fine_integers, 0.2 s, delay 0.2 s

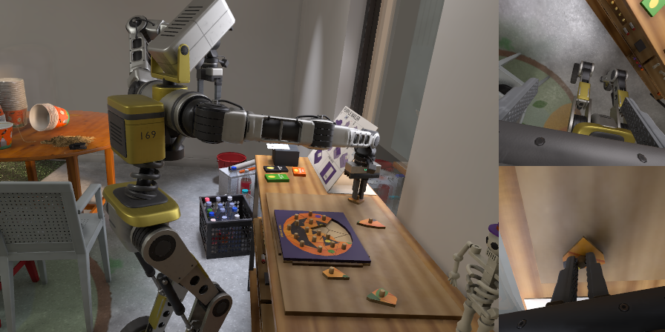R 604 -321 36, 0 0 -100, -90 43 0, 13. L 287 184 310, 0 0 -100, 0 -100 0, 110. Base. Camera -435 -988 549, 59 73 -34, 79 -61 6
60365,-32100,3596,16782,-26540,25,1267,28743,18399,31004,31408,-9,-11,11000,0,0,0

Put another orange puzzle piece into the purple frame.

60360,-32105,3795,16780,-26543,25,0,28742,18399,31004,31411,-10,-8,11000,1,5,4
